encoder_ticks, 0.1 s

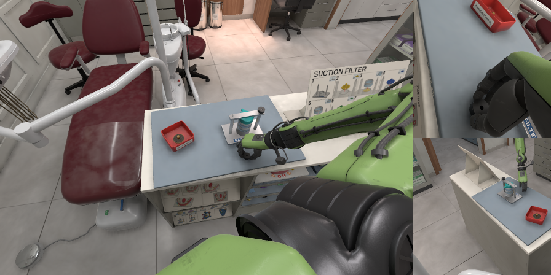R joints -55 94 111 -4 69, 345 -370 29, 1 0 -100, 87 50 1, 19, tips 15 30 124, 24 64 126, 5 64 125, -10 40 60. Torso joints 720. Base. Camera 113 -38 665, 50 -30 -81, -52 -86 0
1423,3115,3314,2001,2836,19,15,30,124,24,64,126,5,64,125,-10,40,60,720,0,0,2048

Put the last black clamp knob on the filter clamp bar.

1423,3116,3314,2001,2837,6,15,35,123,23,60,125,6,62,125,-10,41,57,724,0,0,2048
